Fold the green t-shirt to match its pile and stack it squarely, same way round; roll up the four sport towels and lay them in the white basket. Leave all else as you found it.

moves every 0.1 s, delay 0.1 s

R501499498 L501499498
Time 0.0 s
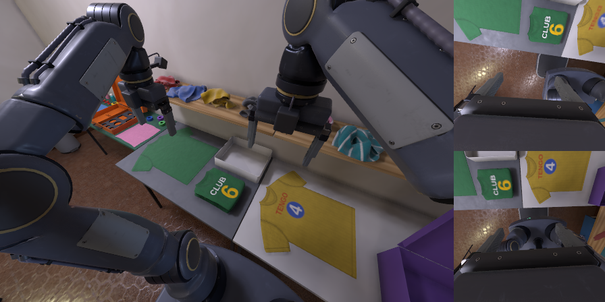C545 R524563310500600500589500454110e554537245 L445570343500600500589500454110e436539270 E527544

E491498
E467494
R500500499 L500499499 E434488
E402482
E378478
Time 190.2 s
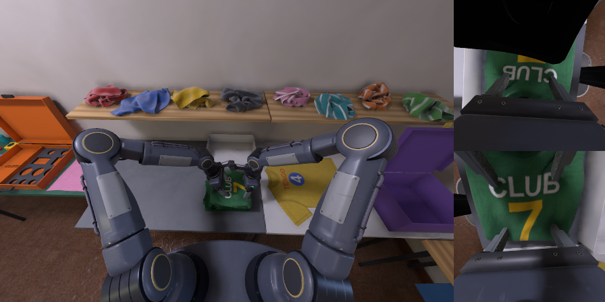C548 R519675342486599500503500600088e574563310 L496672343538593499497500400085e411577318 E500548

hold
R500500499
R500501499
hold
L500500499
R500501499
L500501499
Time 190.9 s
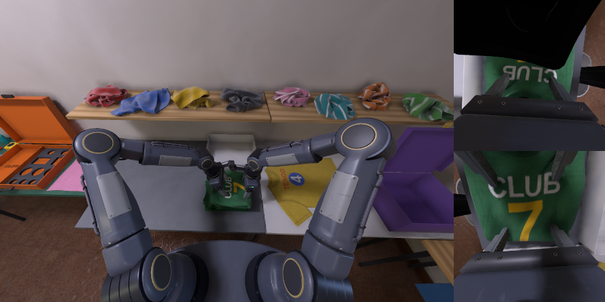C548 R519676342486599500503500600088e574564310 L496672343538593499497500400085e411577318 E500548

hold
R500501500
L500500499
hold
R499500499 L500500499
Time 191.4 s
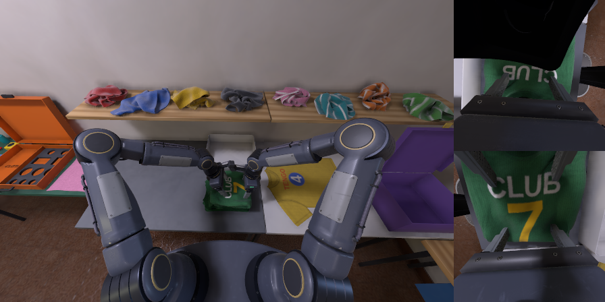C548 R519676342486599500502501600088e574564310 L496672343538593499497500400085e411578318 E500548

R499501499 L500500499
R500501499 L500501499
hold
R500501499
hold
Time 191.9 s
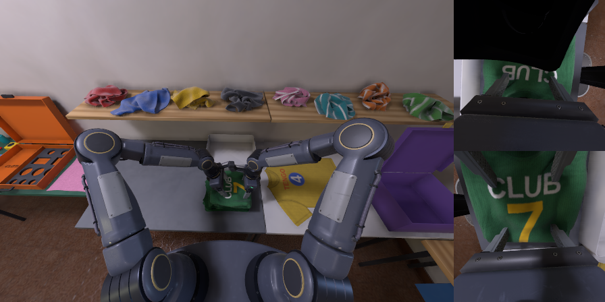C548 R519677342486599500503500600088e573564311 L496673343537593499497500400085e411578318 E500548

hold
R500501499
L500500500
L499503500
L499506499
R500501499 L497507498
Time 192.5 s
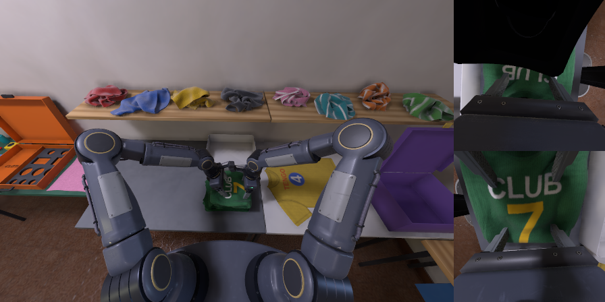C548 R519677342486599500503500600088e573564311 L495673343537593499497500400085e411578319 E500548

L495506499
R500501499 L491504499
L488502499
R500501499 L486501500
R500502499 L484501500
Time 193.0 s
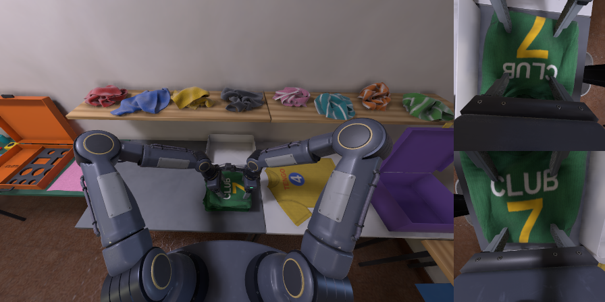C548 R519678342486599500503500600088e573564311 L492676343538593499497501400085e409579318 E500548

L484500500
L485500499
L486501499
L486501499
L486501500
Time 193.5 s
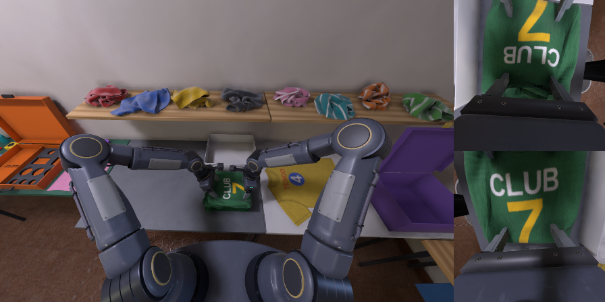C548 R518678342486599500503500600088e573565311 L483677343538593499497500400085e402579314 E500548

L486501500
L486501499
L486501499
L486500499
L486499499
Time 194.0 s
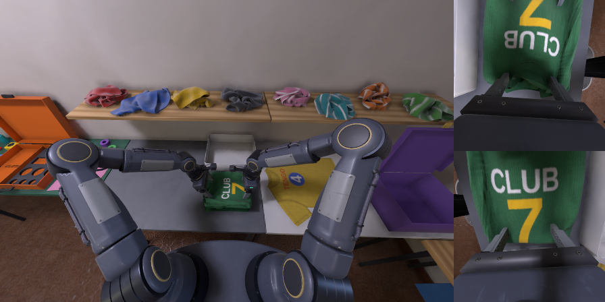C548 R518678342486599500503500600088e573565311 L476677343538593499497500400085e398580311 E500548

L485498499
L485497500
L489495500
R501502499 L491494500
L492492499e492500492
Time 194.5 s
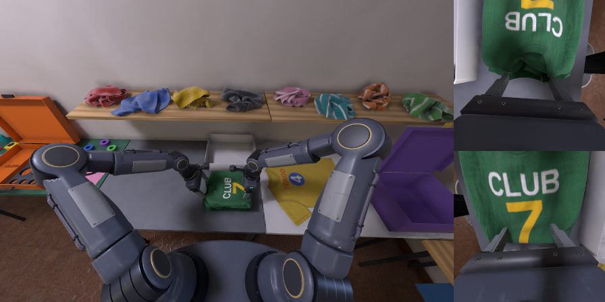C548 R519678342486599500503501600088e573565311 L469676343538593499497500400085e393579306 E500548

R500501499 L493489499
L493487499
L494486499
L496488499
L499490499
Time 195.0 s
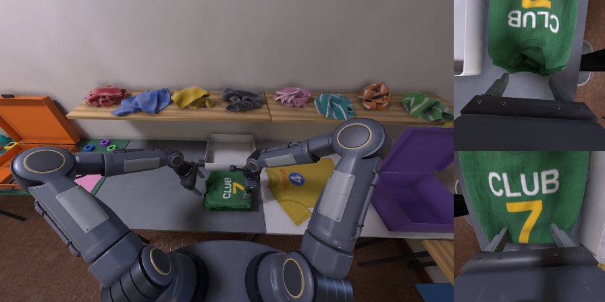C548 R519678342486599500503501600088e573565311 L465670343538593499497500400085e390577301 E500548

hold
L500498500
hold
hold
R501498499500501500497 L499495498499496501497
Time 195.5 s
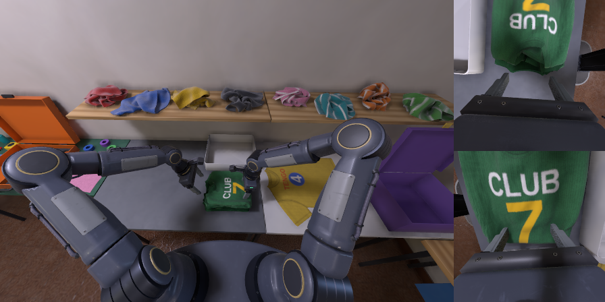C548 R519678342487599500503501600088e573565311 L464668344538593499497500400085e390576300 E500548

R501493499500502500495 L496491498499492503492
R501487499500504499500 L494486498499488504500
R502483499500506498492 L492482498499485505493
R502481498500507498500 L491480498498484506500
R502480498499507498497 L491479498498483506494
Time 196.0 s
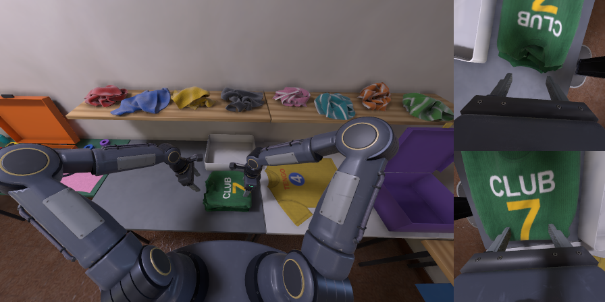C548 R519673342488599500508501600080e573561308 L462662343532595504514499401072e393568295 E500548

R503479498499507499500 L491480497498483506500
R503479499500507499496 L491480496498483506500
R504480498501511499500 L491479497500484504500
R504480497502515499497 L492479497501484502497
R506479496502518500500 L492479496502484501500
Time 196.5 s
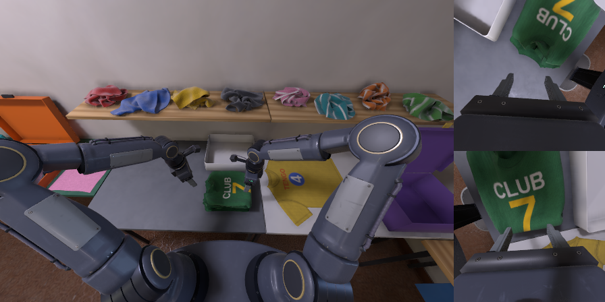C548 R521661341491600502527500596070e573553299 L456650342520597510547500412063e401553283 E500548

R507479495502518500497 L492479495502484501500
R509479494502518500500 L492479496502485502500
R510479493503518500496 L492479496501484502496
R511480492503517500500 L493479495501484501500
R512479492502517500497 L492478495502484501500
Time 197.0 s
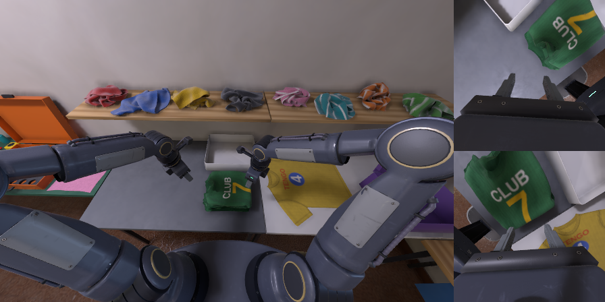C548 R525651339493599509555497584063e573547288 L452640340514598518569503428059e406546272 E500548

R514478490502518500500 L492479494502485501500
R515478489502518499496 L492478493502484501497
R515478488502518500500 L492478493502484502500
R516478489502517500500 L493479493501485502500
R513483491502513500500 L494483495501488501500
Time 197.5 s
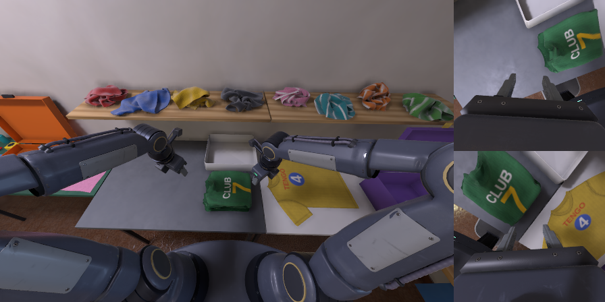C548 R533638334497599516581493558056e574540268 L448627337504597524589508454056e414540257 E500548

R510488492501510499500 L495487496501491500500
R505493495 L497493497501495500500
R502497498501501500500
hold
R500500500500500500500
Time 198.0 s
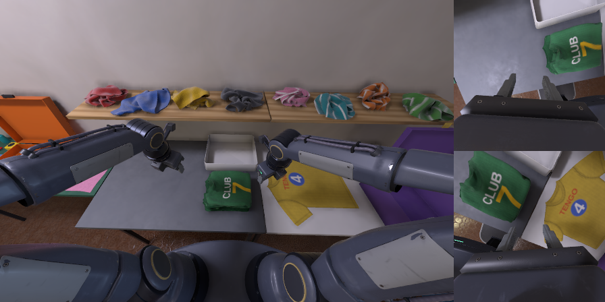C548 R536634331500598518588492548056e575539263 L446623336501597526593509465056e416539254 E500548

hold
hold
B500505500
L501499499 B500513499
B501523499
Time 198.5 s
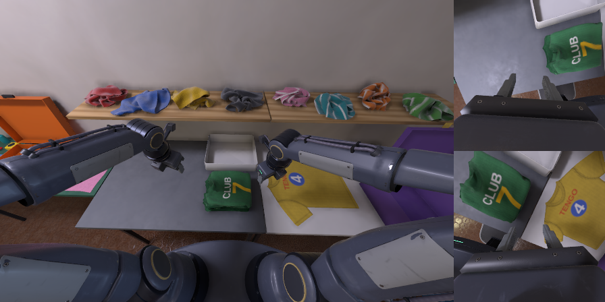C548 R536634332500598517588492548056e573539264 L445623336501597526593509465056e414539254 E500548

B502532499
B502541499
R498499499 B502548498
B502555498
B502560497
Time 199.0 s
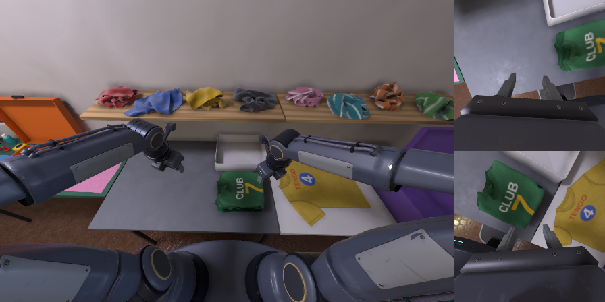C548 R536634332500598517588492548056e571539264 L446623336501597526593509465056e413539254 E500548

B502564497
B502566497
B503569498
B503569498
B503567497
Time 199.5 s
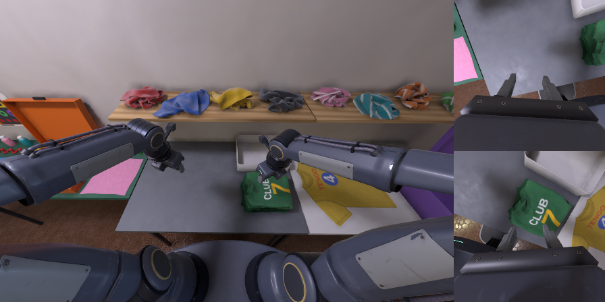C548 R536634332500598517588492548056e571540264 L446623336501597526593509465056e413539254 E500548

L500499499 B502564497
B502560498
B502556498
B502551498
B501543498
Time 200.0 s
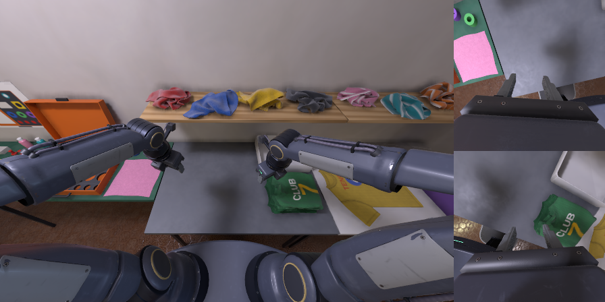C548 R536634332500598517588492548056e572540264 L446623336501597526593509465056e414539254 E500548

B501534499
B501525499
B501516499
B501507499
hold
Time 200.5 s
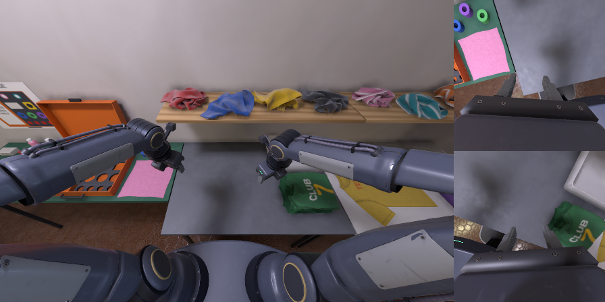C548 R537634332500598517588492547056e575540263 L446623336501597526593508465056e417539254 E500548

hold
hold
hold
R499490499501503501497 L501491499501498499500
R500479500502507502500 L502482500502495498497
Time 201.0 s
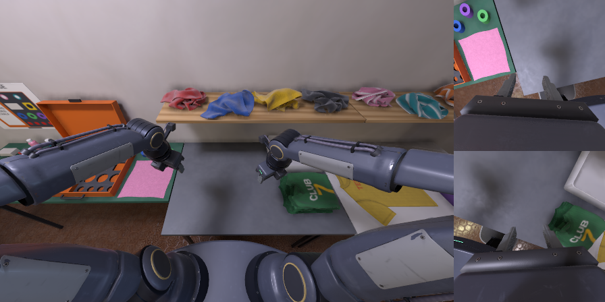C548 R536633332500598517588492547056e575539262 L446623336501597526593508465056e417539253 E500548

R499467502504511503500 L504472501503492498500
R498461505505514503500 L506467503503491497500
R498459508505515504500 L508466505503490497500
R497459510505515504497 L508466508504489497500
R497463511505515504500 L509468509504489496500
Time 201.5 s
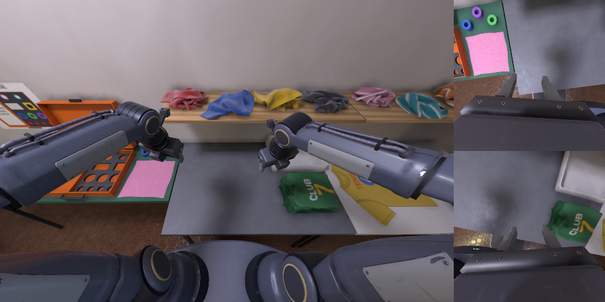C548 R535614335499597525597495525050e575539254 L449607339501595531598505481053e419538249 E500548

R497464513506515504500 L509470510504490496496
R497467514505513504500 L510473510504491497500
R497470515505511503500 L511475512503492498500
R496472518504507502500 L512477515502495499500
R495472522503503501500 L513478519502498499500
